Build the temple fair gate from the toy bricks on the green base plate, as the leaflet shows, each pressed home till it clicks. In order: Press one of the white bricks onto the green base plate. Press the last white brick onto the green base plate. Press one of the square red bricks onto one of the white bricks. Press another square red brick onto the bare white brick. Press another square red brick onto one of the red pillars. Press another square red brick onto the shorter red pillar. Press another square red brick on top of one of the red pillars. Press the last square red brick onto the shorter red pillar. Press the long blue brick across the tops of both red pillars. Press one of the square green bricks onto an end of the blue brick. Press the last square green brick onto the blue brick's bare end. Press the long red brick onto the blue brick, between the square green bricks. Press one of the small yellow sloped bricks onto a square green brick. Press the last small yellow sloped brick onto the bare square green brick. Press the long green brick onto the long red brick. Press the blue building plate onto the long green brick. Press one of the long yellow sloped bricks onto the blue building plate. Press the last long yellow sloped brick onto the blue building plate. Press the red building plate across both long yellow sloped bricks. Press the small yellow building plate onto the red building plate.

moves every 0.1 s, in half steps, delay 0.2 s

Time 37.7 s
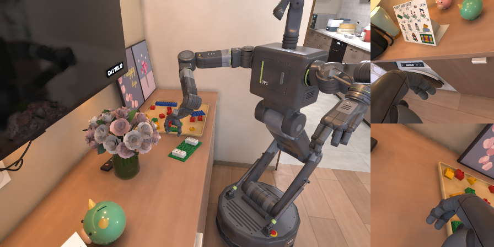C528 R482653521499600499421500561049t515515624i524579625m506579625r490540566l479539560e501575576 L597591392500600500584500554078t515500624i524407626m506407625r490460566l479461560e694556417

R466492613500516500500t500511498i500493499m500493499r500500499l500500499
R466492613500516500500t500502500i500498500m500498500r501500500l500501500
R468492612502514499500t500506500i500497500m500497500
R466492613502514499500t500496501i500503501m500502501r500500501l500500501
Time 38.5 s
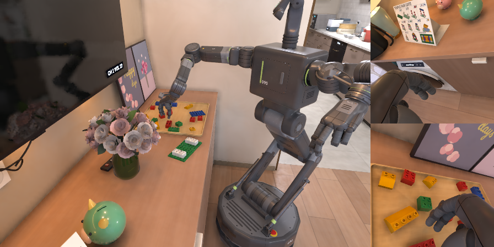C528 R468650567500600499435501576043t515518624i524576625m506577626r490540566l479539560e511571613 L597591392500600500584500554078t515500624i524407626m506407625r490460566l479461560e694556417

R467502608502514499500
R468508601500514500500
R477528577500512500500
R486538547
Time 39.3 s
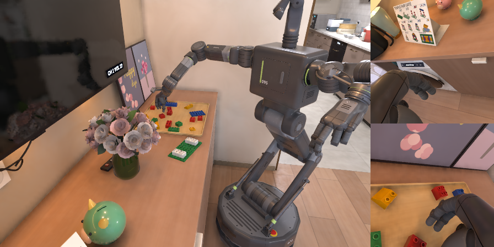C528 R459656598500600499446501584044t515517625i524577625m506577626r490540566l478539560e521571628 L597591392500600500584500554078t515500624i524407626m506407625r490460566l479461560e694556417

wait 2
R499500498
R499500496
R499500496
hold
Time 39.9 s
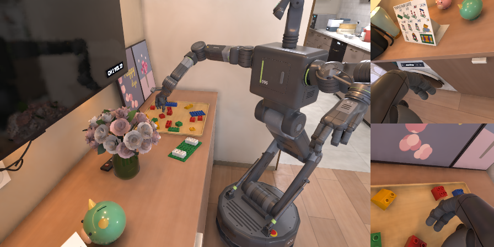C528 R459656598500600500447500585044t515517625i524577625m506577626r490540566l478539560e521571628 L597591392500600500584500554078t515500624i524407626m506407625r490460566l479461560e694556417

hold
R502514499
R502528499
R502538499
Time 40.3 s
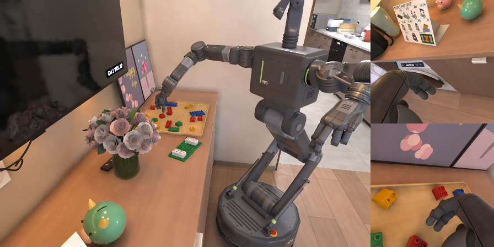C528 R459656598500600500447500585044t515517625i524577625m506577626r490540566l478539560e521571627 L597591392500600500584500554078t515500624i524407626m506407625r490460566l479461560e694556417

R502538499t500503500i500498500m500497500
R502532499t500506500i500495500m500494500
R500524500
Rt500505500i500495500m500494500
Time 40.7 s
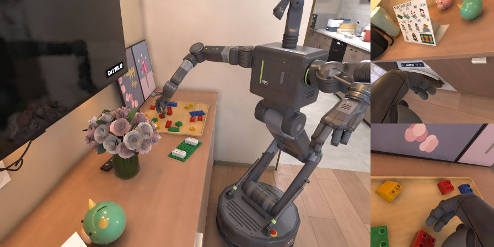C528 R460663598500600500447500585042t515519625i524576625m506575626r490540566l478539560e519573625 L597591392500600500584500554078t515500624i524407626m506407625r490460566l479461560e694556417

R499504498t500504500i500496500m500494500
Rt500504500i500496500m500494500
R501496497t500500499i500495500m500499499
R501474497m500500499
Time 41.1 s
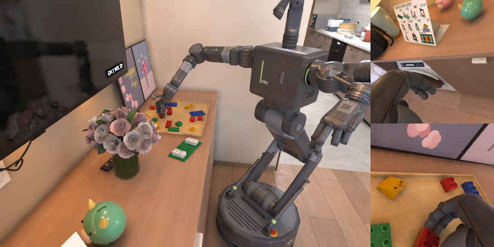C528 R459666598500600500447500585030t515524625i524570625m506568626r490540566l478539560e518574624 L597591392500600500584500554078t515500624i524407626m506407625r490460566l479461560e694556417

R504448492500498500500t500509498i499498499m500495498r500500499
R515428474500494500500t502524494i499493498m500488496r500500497l500500498
R528426453500488500500t504535488i498487496m499483494l501500497
R542448431502486499500t504535487i498484495m499482493r500500497
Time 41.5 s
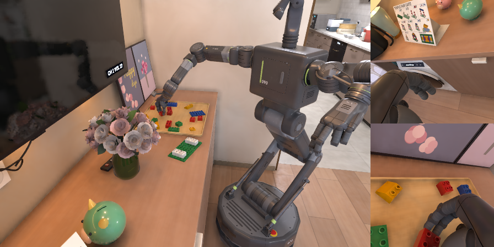C528 R460659597500600500446500584028t515524624i524567625m506567625r490540566l478539560e520573626 L597591392500600500584500554078t515500624i524407626m506407625r490460566l479461560e694556417

R550476416502484499500m499481492r500500497l501501497e484492482
R554494404499482498500i498483495r500500497e472494467
R554500404499484498500t503534486r500500497l500500498
R557504405499484498500r500500497l500500498
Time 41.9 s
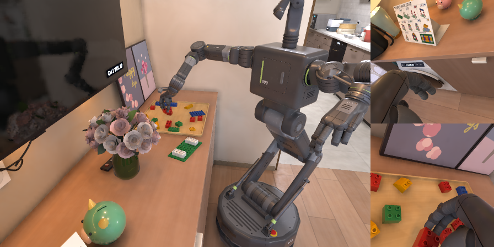C528 R469650582499600500437499578025t516527624i523568625m506567625r490540562l479540556e520571626 L597591392500600500584500554078t515500624i524407626m506407625r490460566l479461560e694556417

R557504405500484500500
R555504406500482500500r500501498l500501498
R555504406500482500500
R557504405499484498500e463508420
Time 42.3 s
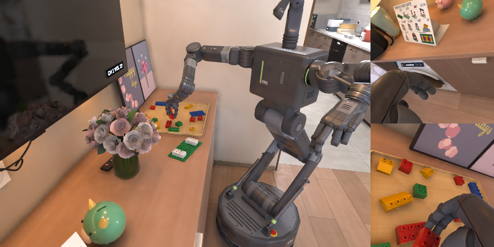C528 R481651563499600500429500570025t516527624i523567625m506567625r490540559l479540553e513571617 L597591392500600500584500554078t515500624i524407626m506407625r490460566l479461560e694556417

R557504405499484498500r499501499l500501498e464506413
R557502405500484500500
R556504408500484500500
R556508408499484498500t502533487r500501499
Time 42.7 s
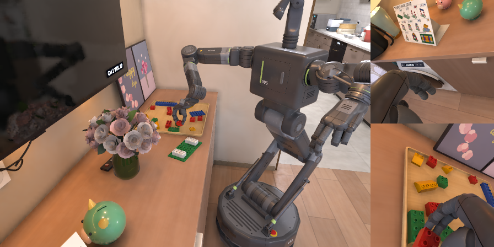C528 R492652543500600500421500561025t516527624i523568625m506567625r490541557l478541551e505573601 L597591392500600500584500554078t515500624i524407626m506407625r490460566l479461560e694556417

R551514413499484498500
R541524434499488498500
R528530457500492500500
R513522481
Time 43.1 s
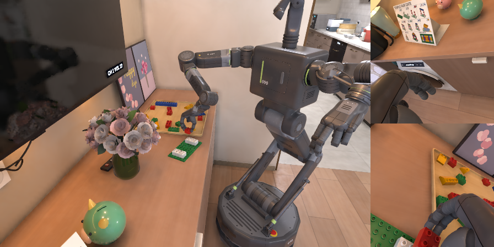C528 R503654525500600500415500552025t516527624i523567625m506567625r490542556l478542551e501577582 L597591392500600500584500554078t515500624i524407626m506407625r490460566l479461560e694556417

R503508495
hold
R499498503497498499500
hold
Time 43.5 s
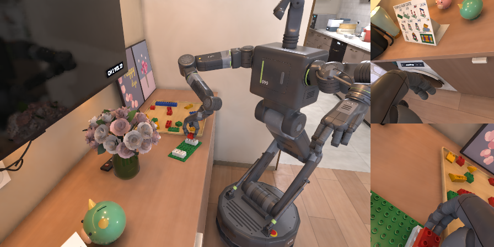C528 R506658521500600501414499550025t516527624i523567625m506567625r490542556l478542551e501580575 L597591392500600500584500554078t515500624i524407626m506407625r490460566l479461560e694556417

hold
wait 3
R497500503
R497500505
hold
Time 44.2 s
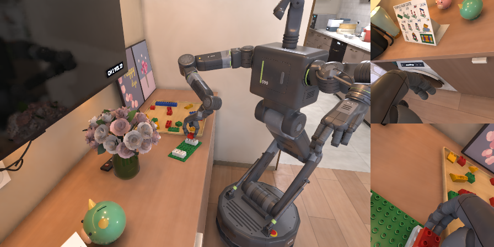C528 R506658521500600500413500550025t516527624i523567625m506567625r490542556l478542551e501580575 L597591392500600500584500554078t515500624i524407626m506407625r490460566l479461560e694556417

hold
hold
R502506499499496503500
R503512497497494505500
R504514499497494505500
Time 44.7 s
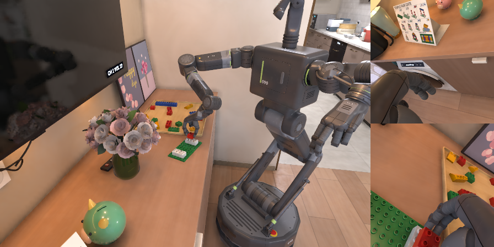C528 R506658521500600500413500550025t516527624i523567625m506567625r490542556l478542551e501580576 L597591392500600500584500554078t515500624i524407626m506407625r490460566l479461560e694556417

R501510502
hold
R501500504
R503502501t501533487r500501500
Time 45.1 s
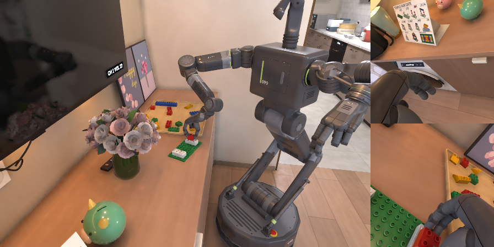C528 R506660521497600498412498547025t516527624i523567625m506567625r490542556l478542551e501581575 L597591392500600500584500554078t515500624i524407626m506407625r490460566l479461560e694556417

R501502497
R497502497
R495502497
R494502502
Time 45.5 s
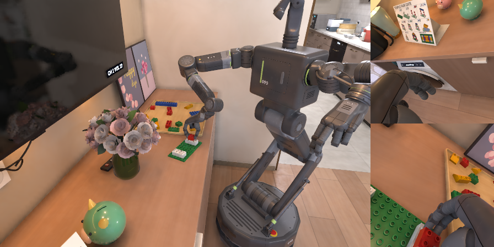C528 R507660521497600498412498547025t514527624i523567625m506567625r490543556l478542551e501582575 L597591392500600500584500554078t515500624i524407626m506407625r490460566l479461560e694556417

R495502504
R499502504
R501506502
R501516502
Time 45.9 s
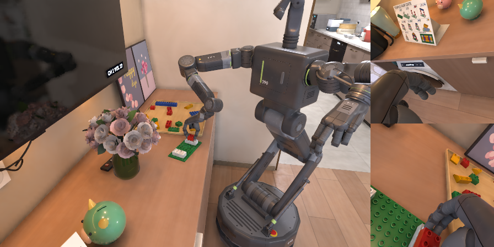C528 R506660521497600498412498547025t514526624i523567625m506567625r490543556l478542551e501582575 L597591392500600500584500554078t515500624i524407626m506407625r490460566l479461560e694556417

R501524502
R501522504
R501518504t505534486m499482493
hold
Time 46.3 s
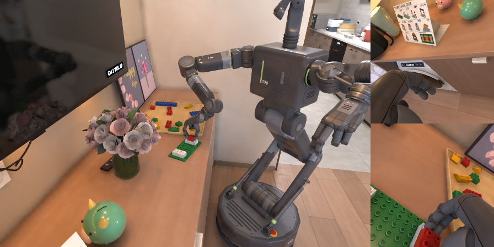C528 R506661521497600498412498547025t514527624i523567625m506567625r490543556l478542551e502582575 L597591392500600500584500554078t515500624i524407626m506407625r490460566l479461560e694556417

hold
R499510503t502518495i499492498m500491497
R499502503t500500501i500499500m501500500
R498500501t500499500i500501500m500501500
Rt500499500i500502500m500501500
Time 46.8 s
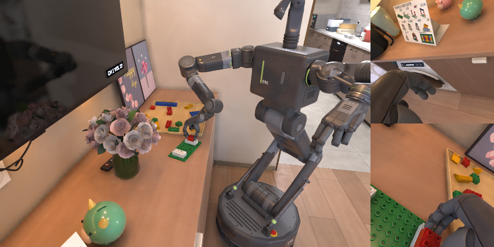C528 R506661521497600498412498547026t514526624i523567625m505567625r490543556l478542551e502582575 L597591392500600500584500554078t515500624i524407626m506407625r490460566l479461560e694556417

R498498501t500499499i500502500m500502500
R499492503t500499500i500503500m500503500
R501472508500502500500t500492500i500508500m500508500r500499502l500499503
R501456516499508498500t501493500r500498506
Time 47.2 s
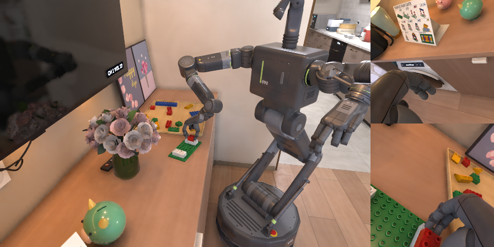C528 R506661521497600498412498547031t514523624i523569625m505569625r490543556l478542551e501582575 L597591392500600500584500554078t515500624i524407626m506407625r490460566l479461560e694556417

R501452534499520498500m501505500r500499505l501498506
R501460548500532500500t501499500l500499504e497468524
R501472559502538499500r500500502l500500503e497462524
R500482563502538499500r500500502l500500502e500464525
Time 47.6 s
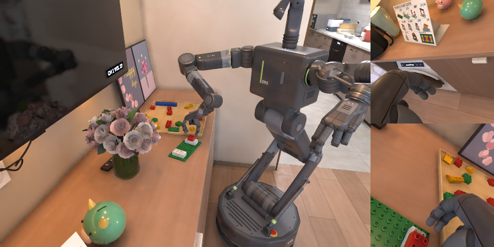C528 R506654524498600498415499552045t515516624i523577625m506576626r490541561l478540554e501579579 L597591392500600500584500554078t515500624i524407626m506407625r490460566l479461560e694556417

R502490569501540497500r500500502e503472535
R502494569500540500500r500500502e506484542
R504496568499540498500i501500500l501500501
R504498568501538497500
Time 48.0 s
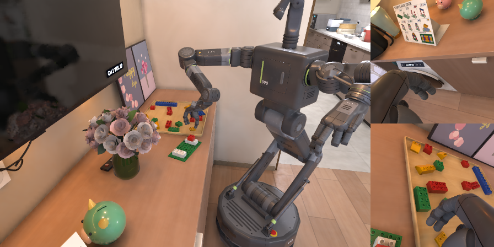C528 R507650536498600499432499573045t515516624i523577625m506577626r490541564l478540558e501572585 L597591392500600500584500554078t515500624i524407626m506407625r490460566l479461560e694556417

R502498569501538497500r500499501
R501498567502538499500l500499501
R501498567500540500500r500499501
R503498566499540498500
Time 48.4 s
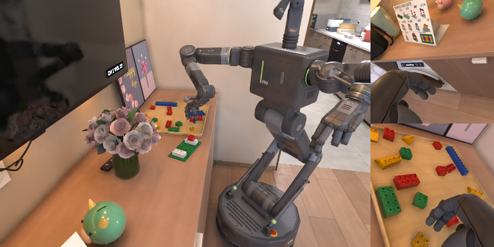C528 R507649550498600500454500589045t515516624i524577625m506577626r490541565l479540559e504571596 L597591392500600500584500554078t515500624i524407626m506407625r490460566l479461560e694556417

R503496566499538498500
R504498568501538497500
R501498567502538499500
R501502567500540500500
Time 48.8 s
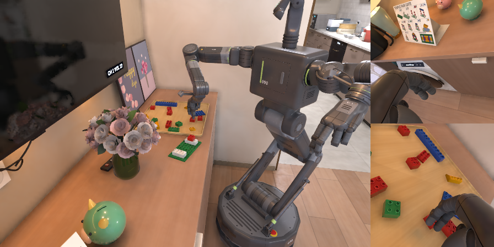C528 R508649564499600499480500598045t515517624i524577625m506577626r490540566l479539560e508571609 L597591392500600500584500554078t515500624i524407626m506407625r490460566l479461560e694556417

R503508565500540500500
R503516565499538498500
R502528550499530498500
R501538534500522500500
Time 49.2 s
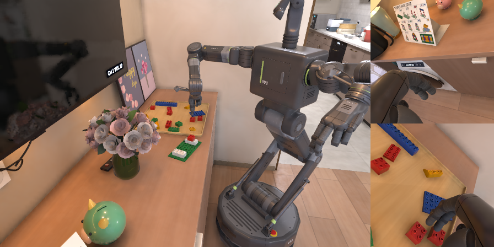C528 R509649577499600500508500600045t515517624i524577625m506577626r490540566l479539560e516571621 L597591392500600500584500554078t515500624i524407626m506407625r490460566l479461560e694556417

R499528515502512499500
hold
R497500499
hold
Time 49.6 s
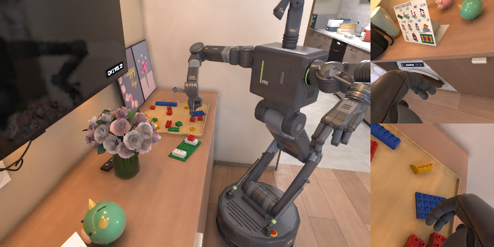C528 R509656585500600500525500597045t515517624i524577625m506577626r490540566l479539560e519573625 L597591392500600500584500554078t515500624i524407626m506407625r490460566l479461560e694556417

hold
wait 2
R499500496
hold
hold
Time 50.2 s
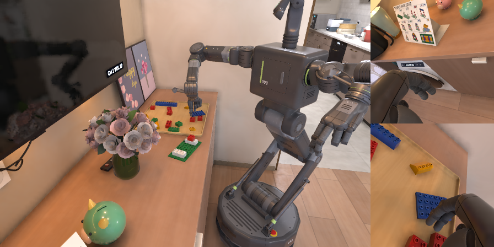C528 R509656585500600500525500597045t515517624i524577625m506577626r490540566l479539560e519573625 L597591392500600500584500554078t515500624i524407626m506407625r490460566l479461560e694556417

R500498500
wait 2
R500514500
R502530499
R502540499
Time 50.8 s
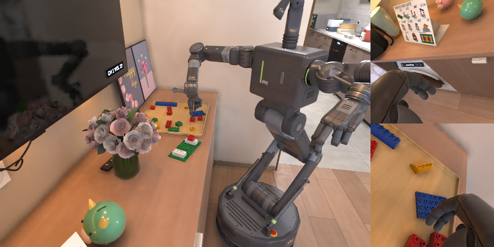C528 R509656585500600500525500597045t515517624i524577625m506577626r490540566l479539560e519573625 L597591392500600500584500554078t515500624i524407626m506407625r490460566l479461560e694556417

R501538497t500503500i500497500m500497500e489508487
R500530500t500505500i500495500m500495500e489502485
R500522500i500495500m500495500e492502490
R498512501t500504500i500495500m500494500
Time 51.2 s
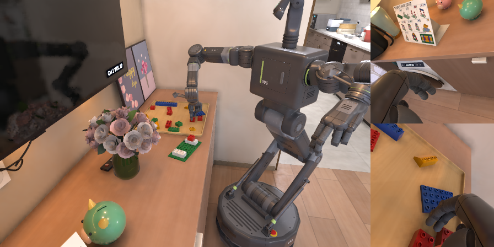C528 R510664585500600500525500597042t515518624i524576625m506575626r490540566l479539560e517575622 L597591392500600500584500554078t515500624i524407626m506407625r490460566l479461560e694556417

Rt500504500i500495500m500494500
Rt500504500i500495500m500494500
R499494498t500504500i500495500m500494500
R499472496t499499500i500495500m500500499
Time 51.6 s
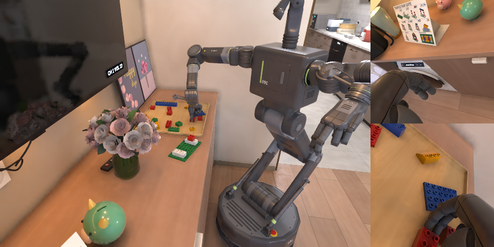C528 R510666585500600500525500597030t516523624i524569625m506568626r490540566l479539560e516575621 L597591392500600500584500554078t515500624i524407626m506407625r490460566l479461560e694556417

R497446491500498500500t500508498i499497499m500496498
R493428473500486500500t502522494i498492497m499490496r500500498l501501498
R489424449500470500500t504534488i498486495m499485494r500500497
R483442423500462500500t504535487i498484495m499483493r500500497l501500497
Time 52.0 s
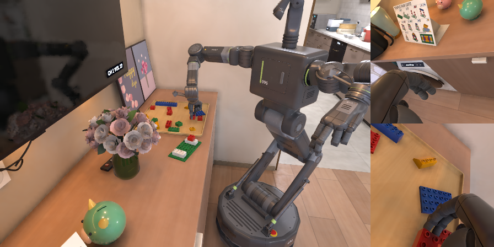C528 R510659583500600500524500597028t515523624i524566625m507566625r490540566l479539560e517574622 L597591392500600500584500554078t515500624i524407626m506407625r490460566l479461560e694556417

R480466408500460500500i498483495r500500497l501500497
R477484400500460500500r500500497e450492407
R477490398500460500500i498483494r500500497l500500498
R476492396500460500500r500500497l500500498
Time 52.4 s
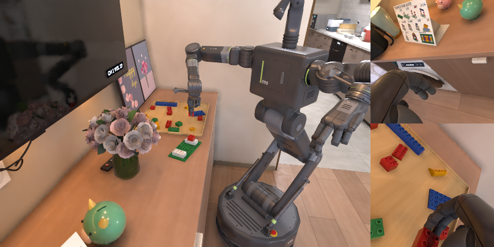C528 R507649568500600500498500600025t515525624i524566625m506566625r490540562l479539556e511571614 L597591392500600500584500554078t515500624i524407626m506407625r490460566l479461560e694556417

R478496398500460500500
R478498398500460500500r500501497l500501498e473480401
R477500400500460500500e480476403
R476498398498460501500e488480407
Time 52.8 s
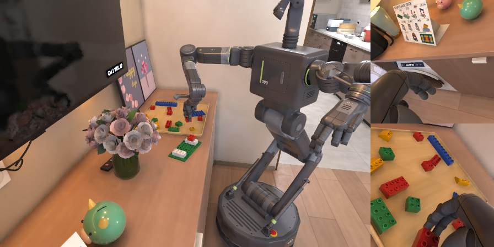C528 R502647547500600500470500595025t515525624i524566625m506566625r490540559l479539554e503570595 L597591392500600500584500554078t515500624i524407626m506407625r490460566l479461560e694556417

R477500400498460501500r499501499l500501499
R477502400498460501500
R477504400500460500500
R477502400498460501500r500502499l500501499
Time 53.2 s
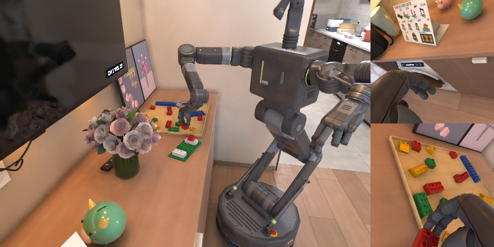C528 R497648526500600500445500583025t515525624i524565625m506565625r490541557l478541552e500567575 L597591392500600500584500554078t515500624i524407626m506407625r490460566l479461560e694556417

R480504401498460501500
R478514404498460501500
R480526410498462501500
R485540436498470501500e510534461
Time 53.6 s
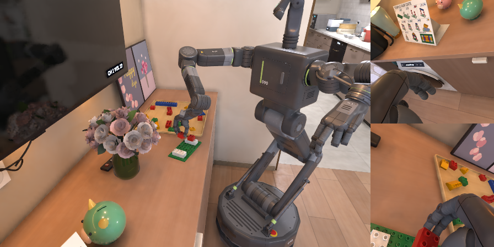C528 R493649505500600500424500564025t515525624i524565625m506565625r490543556l478542551e501567560 L597591392500600500584500554078t515500624i524407626m506407625r490460566l479461560e694556417

R492548465498480501500
R496536489498490501500
R497514499
hold
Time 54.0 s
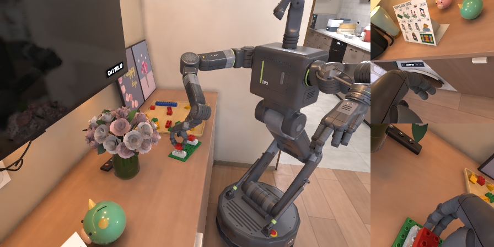C528 R490657493500600500413500549025t515525624i524565625m506565625r490543556l478542551e504573551 L597591392500600500584500554078t515500624i524407626m506407625r490460566l479461560e694556417

hold
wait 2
R499498504
hold
R501498504
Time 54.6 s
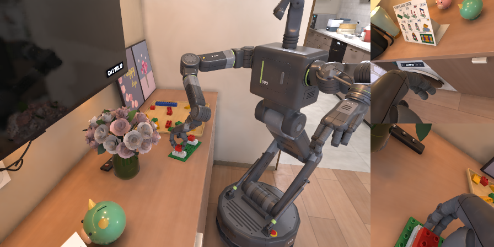C528 R490658493500600500412500548025t515525624i524565625m506565625r490543556l478542551e504574550 L597591392500600500584500554078t515500624i524407626m506407625r490460566l479461560e694556417

R501498504
hold
hold
R501506502498500501500
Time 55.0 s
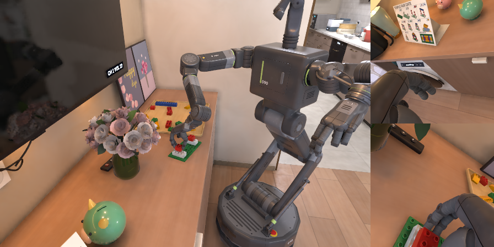C528 R490658494500600500413500548025t515525624i524565625m506565625r490543556l478542551e504574551 L597591392500600500584500554078t515500624i524407626m506407625r490460566l479461560e694556417

R501512502496498501500
R499514504496498501500
R499508503
R501504504
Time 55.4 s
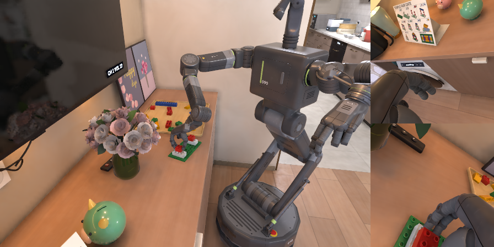C528 R490659494499600498412500548025t515525624i524565625m506565625r490543556l478542551e504575551 L597591392500600500584500554078t515500624i524407626m506407625r490460566l479461560e694556417

R501500504
R499500504
R494500502
R496500499
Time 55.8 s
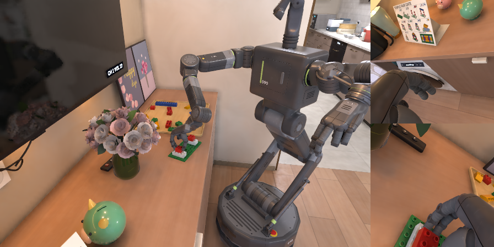C528 R490660494499600498412500548025t515525624i524565625m506565625r490543556l478542551e503575551 L597591392500600500584500554078t515500624i524407626m506407625r490460566l479461560e694556417

R499500496
R503500497
R504500501
R503502503
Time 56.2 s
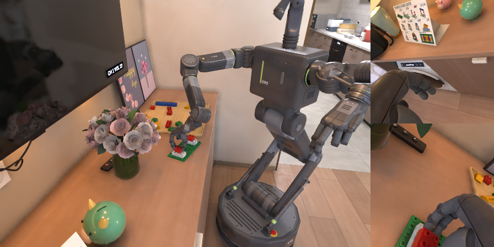C528 R490660493499600498412500548025t515525624i524565625m506565625r490543556l478542551e504575551 L597591392500600500584500554078t515500624i524407626m506407625r490460566l479461560e694556417

R499504504
R499514504
R499522504
R499522504
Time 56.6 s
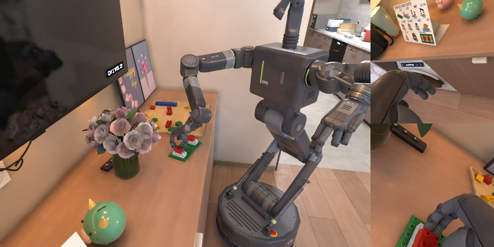C528 R490660493499600498412500548025t515525624i524565625m506565625r490543556l478542551e504575551 L597591392500600500584500554078t515500624i524407626m506407625r490460566l479461560e694556417

hold
hold
R499508503t503527491i498487496m500488496
R501500502t501509498i499496499m500496499
Rt500499500i500501500m499500500
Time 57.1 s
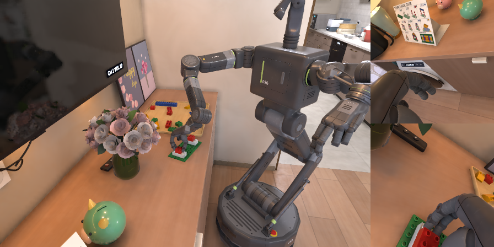C528 R490661493498600497412500548025t515525624i524565625m506565625r490543556l478542551e504576551 L597591392500600500584500554078t515500624i524407626m506407625r490460566l479461560e694556417

Rt500499500i500501500m499501500
R501498502t500499500i500502500m500502500
R501492502t500499500i500502500m500502500
R498472507t500495500i500505500m500505500r500499501l500499501
